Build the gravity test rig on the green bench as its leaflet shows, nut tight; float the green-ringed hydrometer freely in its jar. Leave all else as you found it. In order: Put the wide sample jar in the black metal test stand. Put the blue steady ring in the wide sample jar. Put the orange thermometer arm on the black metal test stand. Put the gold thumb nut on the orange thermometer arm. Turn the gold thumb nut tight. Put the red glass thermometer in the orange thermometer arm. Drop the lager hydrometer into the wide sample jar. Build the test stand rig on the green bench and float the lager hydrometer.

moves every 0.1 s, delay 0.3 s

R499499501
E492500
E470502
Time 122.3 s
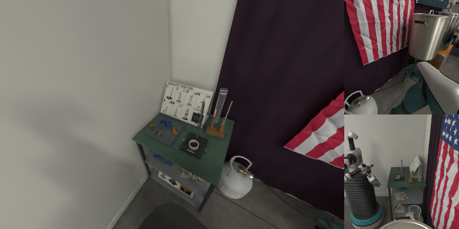C540 R616609263515582555599489490096t515488623i521606624m504606625r487607622l472604602e605577163 E537538

E438504
E404506
E375507
E357508
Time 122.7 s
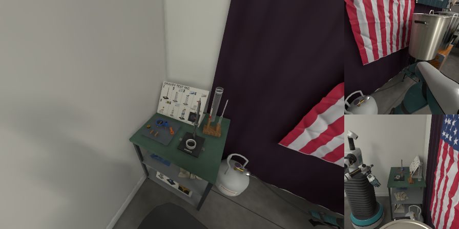C540 R612609274509582556599489500096t515488623i521606624m504606625r487607622l472604602e611576173 E531538

R498498501 E349508
E353508
E367507
E393506
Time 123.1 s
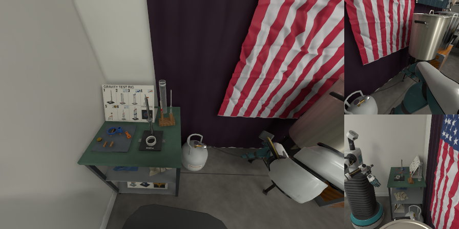C542 R571608327478582553584489553096t515488623i521606624m504606625r487607622l472604602e624575242 E499540

E427504
hold
hold
hold
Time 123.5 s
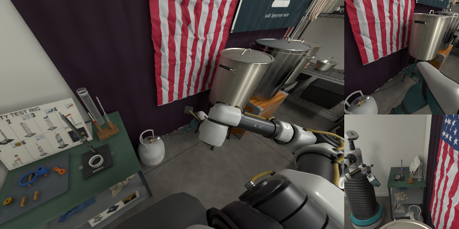C544 R515608349455582536549489587096t515488623i521606624m504606625r487607622l472604602e603575300 E470542

hold
hold
hold
hold
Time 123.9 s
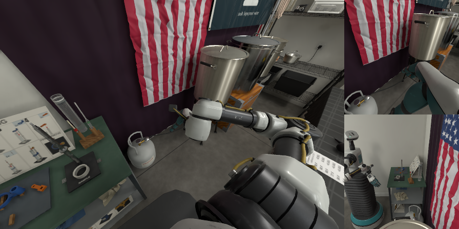C544 R508608350453582533544489589096t515488623i521606624m504606625r487607622l472604602e598575306 E467542

hold
Ri501500500r500492501l500499501
Ri502500500m501500500r500462496l502480507
Rm502500500r502437471l505448498
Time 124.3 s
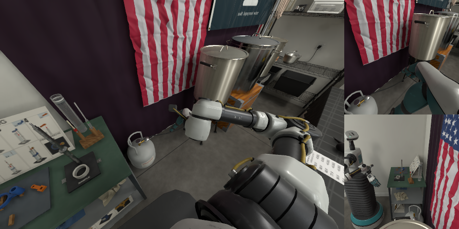C544 R508608350453582533544489589096t515488623i521606624m504606625r487607622l472604602e598575306 E467542

Rm502500500r502446450l507437471
Ri501500500r502473451l505458452
Rr501495472l502486464
Rl500500482
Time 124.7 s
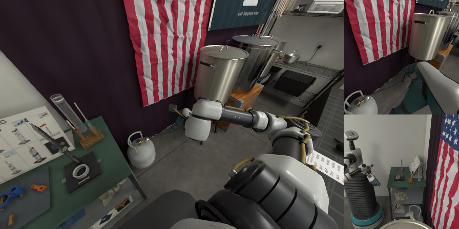C544 R508608350453582533544489589096t515488623i523606624m506606625r489545595l477552600e598575306 E467542

Rl500501495
R498497499r500500499
R498491499l501500498e501491499
R498482499l501500499e501485498
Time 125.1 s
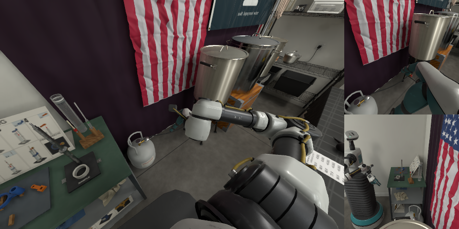C544 R508608350453582533544489589096t515488623i524605624m506606625r490540567l478538561e598575306 E467542

R498474500e501478497
R498471499e501475498
R498473499e501476498
R498476500e501477498
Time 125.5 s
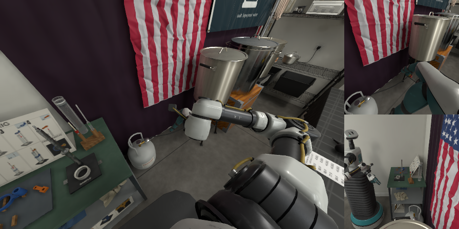C543 R507607352453582533544489589096t515488623i524605624m506606625r490540566l479539560e597578307 E467542

R498479500e502478497
R498478500e502477497
R498477499e502476498
R498478499e502477498
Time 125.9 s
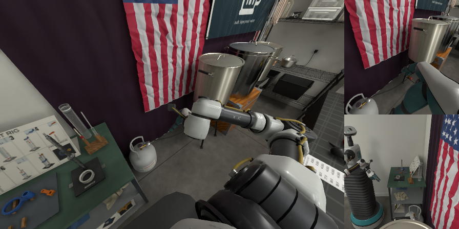C543 R506607353453582533543489589096t515488623i524605624m506606625r490540566l479539560e596578308 E467542

R498483499e502479497
R498489500e502484497
hold
hold
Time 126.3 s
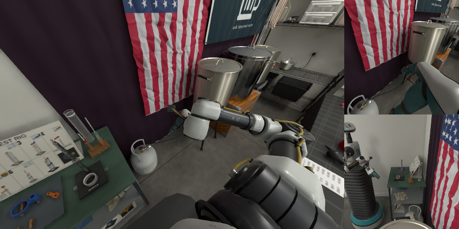C542 R505608354453582533543489589096t515488623i524605624m506606625r490540566l479539560e595580308 E467542

hold
hold
hold
hold
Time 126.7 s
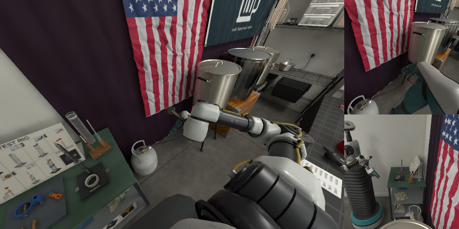C542 R505609354453582533544489589096t515488623i524605624m506606625r490540566l479539560e595582307 E467542

R497498499500500501500
R494499498499500503500
R491501497497499505500
R487502497495499508500
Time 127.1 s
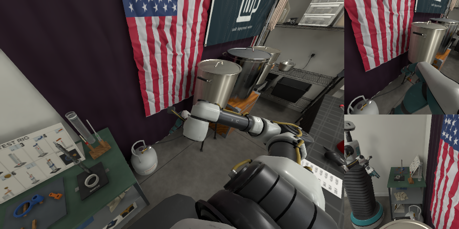C542 R505609354453582533544489589096t515488623i524605624m506606625r490540566l479539560e595581307 E467542

R484502496494499511500
R480501494492499514500
R477501493490499517500
R474500492489500521500
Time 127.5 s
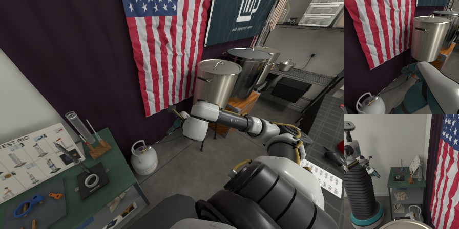C542 R500610352442577526543502590096t515488623i524605624m506606625r490540566l479539560e595583307 E467542

R472498491487501524500
R470495491485501526500
R469491492483501529500
R469487492480503532500
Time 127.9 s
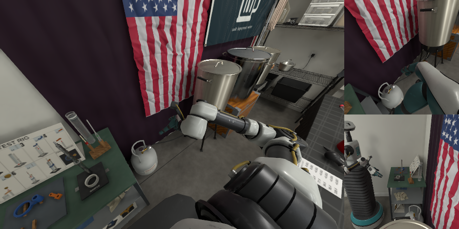C542 R489610349421559515539529587096t515488623i524605624m506606625r490540566l479539560e593588306 E467542

R471483494478504534500
R474478497476505535500
R477474501475506537500
R481470505473507540500
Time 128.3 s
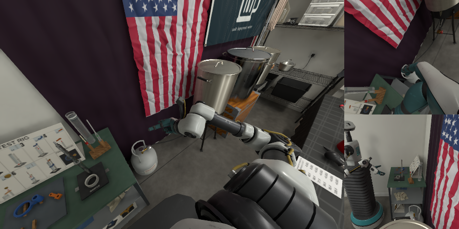C542 R476603346402521508520566572096t515488623i524605624m506606625r490540566l479539560e591594304 E467542

R487467511470509542500
R495466518469510543500
R502468524469510543500
R511471531468511545500
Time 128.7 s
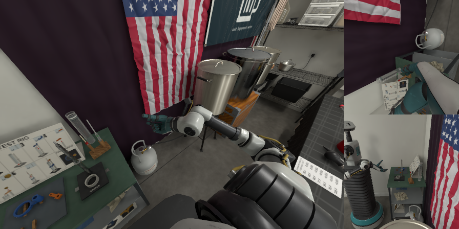C542 R470591349405476518486589544096t515488623i524605624m506606625r490540566l479539560e589600301 E467542

R520475536468512546500
R528481540468513546500
R536489543468514546500e492516488
R542499544469515546500e492515488
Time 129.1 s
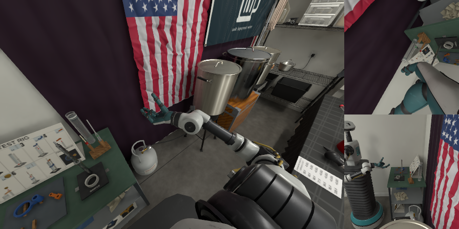C542 R476577362439440551435575511096t515488623i524605624m506606625r490540566l479539560e585607297 E467542

R547508542471516546500
R551518539473517546500
R554527535475518544500
R556535531477520542500
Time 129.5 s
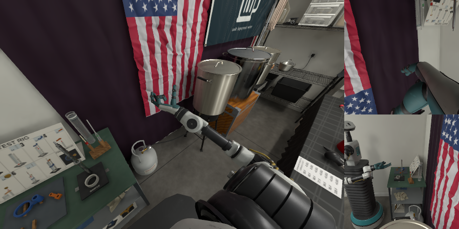C542 R499578384499451587401515507096t515488623i524605624m506606625r490540566l479539560e582614292 E467542

R554542524479521540500
R553549518481521539500
R550551510484521535500
R547552504485522532500
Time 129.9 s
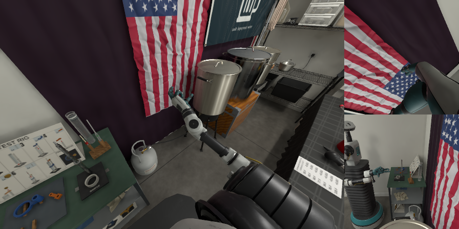C542 R521592395538487592411469532096t515488623i524605624m506606625r490540566l479539560e577619287 E467542

R543552498487522529500
R538550493488522525500
R533547489490520522500
R527543487491519519500
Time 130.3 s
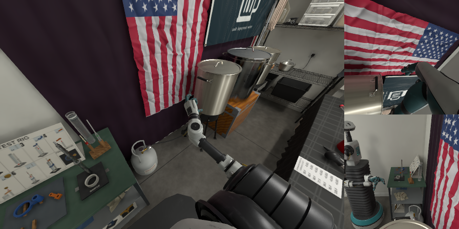C542 R542616397559530575447444564096t515488623i524605624m506606625r490540566l479539560e574623283 E467542

R523539486493517516500
R519532486494515513500
R515527487495513510500
R511520489496511508500
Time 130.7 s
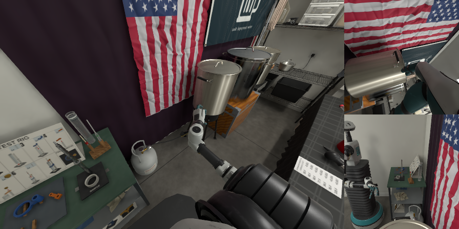C542 R556638391564558551486444581096t515488623i524605624m506606625r490540566l479539560e571626279 E467542

R507514491497508505500
R504508494498505503500
R501504497
R500500499
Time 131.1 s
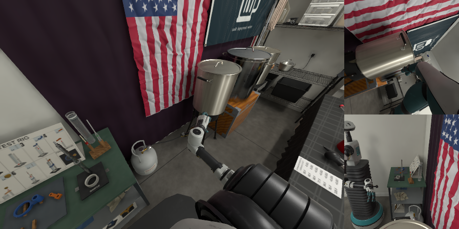C542 R560646387563566540503447585096t515488623i524605624m506606625r490540566l479539560e569628277 E467542

hold
hold
hold
hold
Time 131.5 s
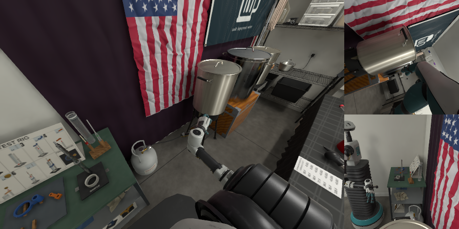C542 R561648386563568538505448585096t515488623i524605624m506606625r490540566l479539560e569628277 E467542

hold
R498497499
hold
hold
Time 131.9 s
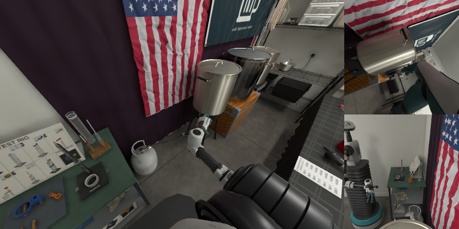C542 R561647386563568538505448585096t515488623i524605624m506606625r490540566l479539560e569628277 E467542

R499498500
hold
hold
B501502503
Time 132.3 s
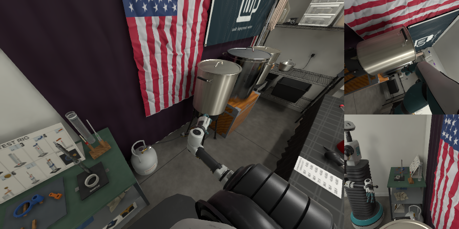C542 R560647386563568538505448585096t515488623i524605624m506606625r490540566l479539560e568628277 E467542

B503506512
B506513525
B508520539
B511526550
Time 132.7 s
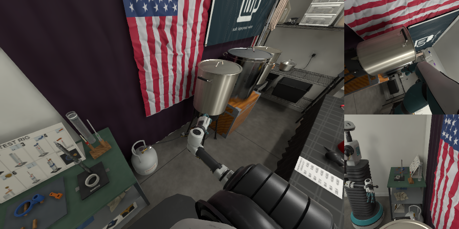C542 R560647386563568538505448585096t515488623i524605624m506606625r490540566l479539560e568628277 E467542

B513531561
B514535568
R499499500 B515539574
B516541578
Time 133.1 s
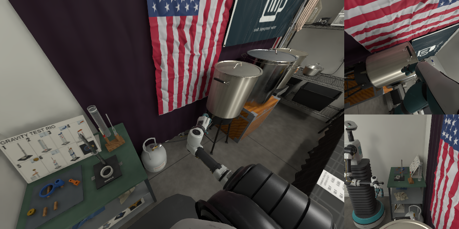C542 R559647386563568538505448585096t515488623i524605624m506606625r490540566l479539560e567628277 E467542

B516540578
B515540577
B514537572
B513533564
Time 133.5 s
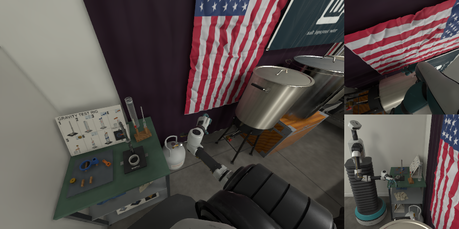C542 R560647385563567538505448585096t515488623i524605624m506606625r490540566l479539560e568628277 E467542

B512529556
B509522544
B507516532
B504509518
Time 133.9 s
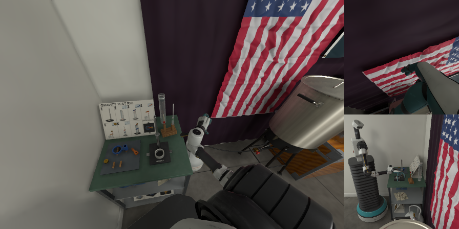C542 R561647386564567537505448585096t515488623i524605624m506606625r490540566l479539560e569628277 E467542

hold
hold
hold
hold
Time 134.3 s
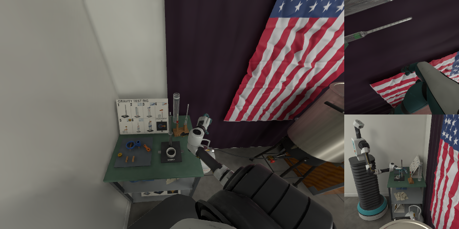C542 R561647386564567538505448585096t515488623i524605624m506606625r490540566l479539560e570628277 E467542

hold
hold
hold
hold
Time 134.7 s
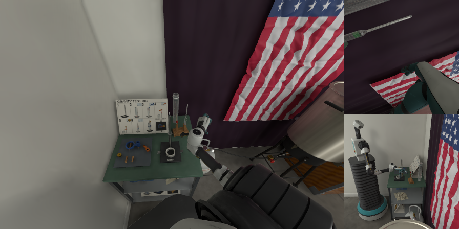C542 R560647386563568538505448585096t515488623i524605624m506606625r490540566l479539560e568628277 E467542

hold
R498495504501500502500t500510501i500487501m500489500
R495491510502499504500t500512501m500488500
R492483519504498507500t500507501i500494500m500488500
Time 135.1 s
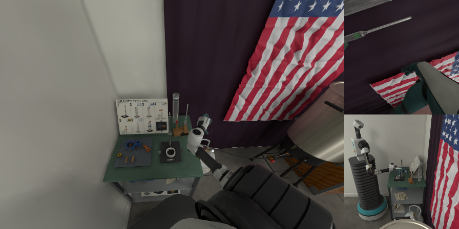C542 R560647386563568538505448585096t515488623i524605624m506606625r490540566l479539560e568628277 E467542

R490478528506498510500t500505500i500498500m500495500
R488472536507498514500t500505501i500497500m500499500r500501499
R486470539507498517500t500513501i500493501m500496500r500501498l500501498
R485468539506498518500t500503500i500499500m500498500r500501500l500500499
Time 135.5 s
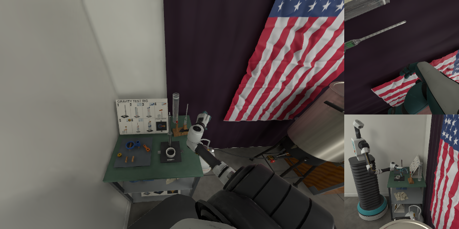C542 R558642393556571543508444582081t515498624i524594625m506593625r490540566l479539560e567627283 E467542

R485468538506499518500t500509500i500496500m500494500r500500498l500500498
R485471535504499518500t500494499i500503499m500502500r500500501l500500501
R485473533503499518500
R484475531501499518500
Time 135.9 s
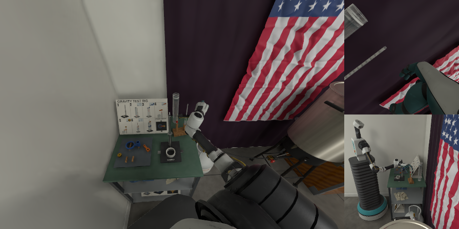C542 R551629412534579551523441577066t515508625i524589626m506589625r490540565l479539558e563623295 E467542

R483477529499499519500
R481479526498498519500
R479482523496498518500
R476485519495498517500
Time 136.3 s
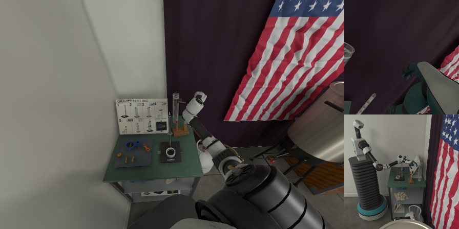C542 R543620425511585551537449577076t515501624i524592625m506592625r490541566l478539560e555618307 E467542

R473486517494498517500
R472489514492498517500
R470490512491497517500
R470492510490496516500
